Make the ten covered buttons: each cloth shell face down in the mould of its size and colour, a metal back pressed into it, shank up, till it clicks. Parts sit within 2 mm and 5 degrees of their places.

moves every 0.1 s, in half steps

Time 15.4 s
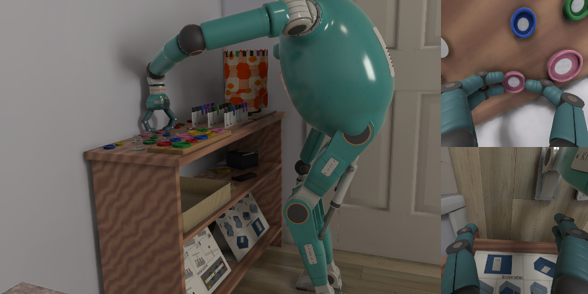C512 R591687722500600500468500405126t500425646i512574647m488574647e613557719 L441572656500600499413499450030t500524630i512477630m488477631e480491597

Lt500503500i500505500m500500501
Lt500501499i500500499m500501499
Lt500498499i500501499m500502499
Li500501499m500503499
L502492499
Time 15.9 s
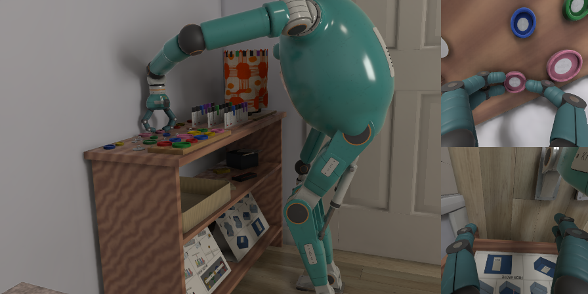C512 R591687722500600500468500405126t500425646i512574647m488574647e613557719 L442572655500600499413499450030t500525629i512479630m488478631e480490597

L505482497t500497499i500502500
L518470491m500503499
L536464482t500496499m500504499
L561466471i500503499
L581472461
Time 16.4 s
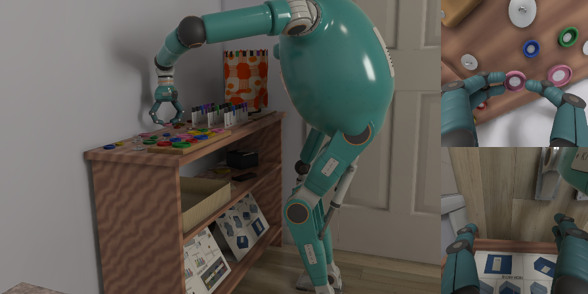C512 R591687722500600500468500405126t500425646i512574647m488574647e613557719 L452564650499600499413499450029t500525630i512479630m488478631e481485587

L587480455t500495498m500505498
L589486454i500504499e520474438
L590492456t500494498
L593494457t500494497
L592496455m500506498
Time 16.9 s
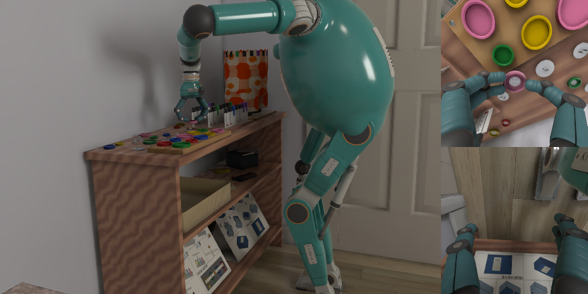C512 R591687722500600500468500405126t500425646i512574647m488574647e612557719 L477561638499600499413499450029t500525630i512479631m488478631e487479570

L590496456t500496498m500504498
L583500460
L570504466i500503498
L551508476e512492480
L528510485e505496493
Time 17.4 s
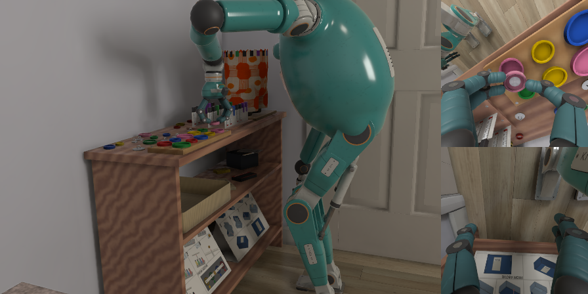C512 R591687722500600500468500405126t500425646i512574647m488574647e613557719 L495562628499600500413499450029t500525630i512480630m488478631e493477559

L512506494
hold
hold
hold
L503516501
L505530502
